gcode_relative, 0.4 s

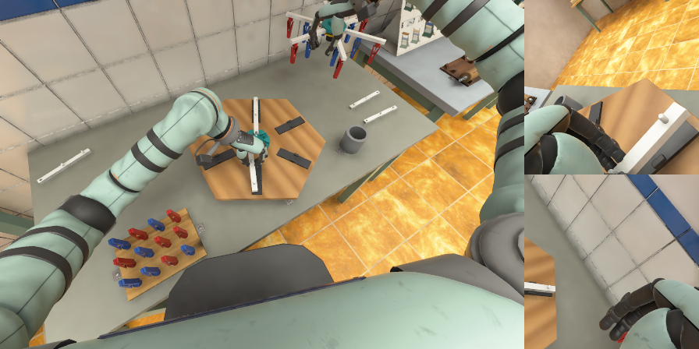R 585 -260 290, 0 1 -100, 82 58 0, 25, tips 12 21 104, 18 59 106, 3 59 105. L 394 -52 118, 0 0 -100, 10 99 0, 9, tips 13 -27 105, 17 -49 106, 3 -49 106. Base. Camera 108 -15 588, 46 -10 -88, -19 -98 2

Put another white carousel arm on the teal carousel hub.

T1 G91 G1 X0.0 Y0.0 Z0.0 A0.0 B0.0 C0.0 S25.2
T2 G91 G1 X-1.2 Y-12.0 Z-5.6 A0.3 B-0.1 C-3.5 S0.0
